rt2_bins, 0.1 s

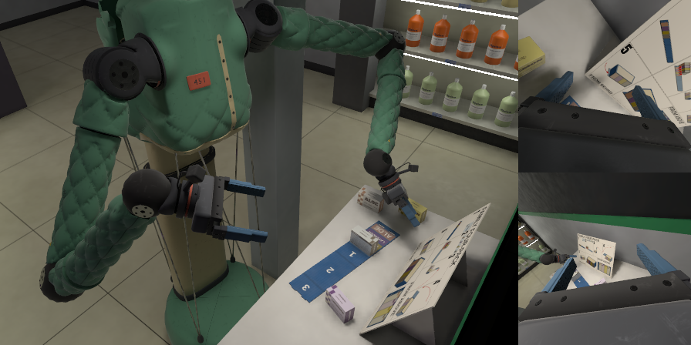R 649 -249 1381, 61 74 -29, 77 -64 -2, 110. L 661 374 967, 72 8 -69, 49 -75 44, 107. Base. Camera 1106 -621 1937, -61 50 -62, 66 75 -4

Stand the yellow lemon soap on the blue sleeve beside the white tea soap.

0 128 128 128 128 128 128 0 126 132 127 128 134 142 6 128 128 128
